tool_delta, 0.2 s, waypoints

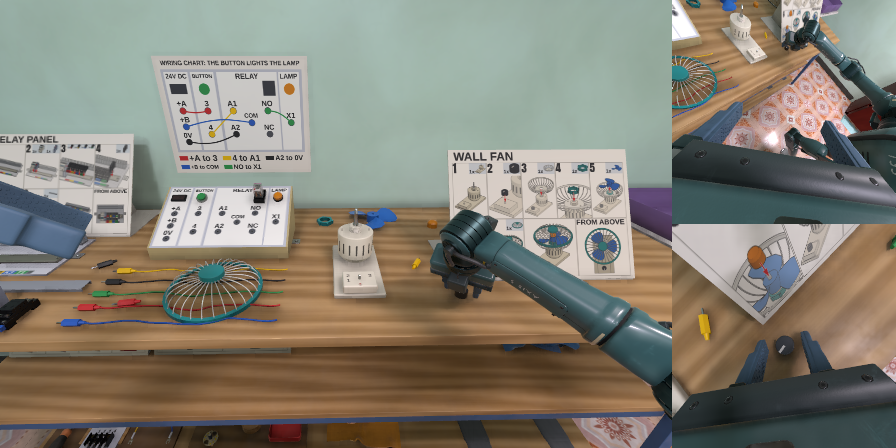R 265 404 525, 29 84 45, 84 0 -55, 46. L -224 116 230, 71 62 35, 59 -24 -77, 110. Base. Head -2 26. Camera 426, 0 44 90, 100 0 0

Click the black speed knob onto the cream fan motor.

R500500506500500500500 L500500500
